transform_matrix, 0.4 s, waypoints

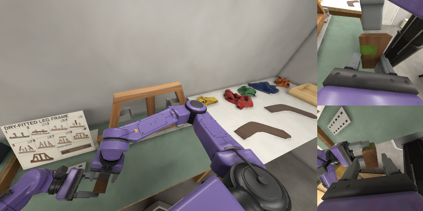R 329 92 281, -1 46 -89, -41 -81 -41, 66. L 335 134 212, -41 -81 -42, -89 45 2, 50. Base. Head -28 42. Camera 124 -39 758, 66 -35 -67, -47 -88 0
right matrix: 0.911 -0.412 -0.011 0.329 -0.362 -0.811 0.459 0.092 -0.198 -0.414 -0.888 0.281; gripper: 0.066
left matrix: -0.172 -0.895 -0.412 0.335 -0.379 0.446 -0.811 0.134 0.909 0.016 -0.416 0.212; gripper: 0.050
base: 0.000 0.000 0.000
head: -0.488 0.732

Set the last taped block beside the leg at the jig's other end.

right matrix: 0.912 -0.410 -0.008 0.328 -0.362 -0.813 0.456 0.108 -0.194 -0.413 -0.890 0.249
left matrix: -0.172 -0.895 -0.412 0.335 -0.377 0.446 -0.812 0.134 0.910 0.016 -0.415 0.212; gripper: 0.040
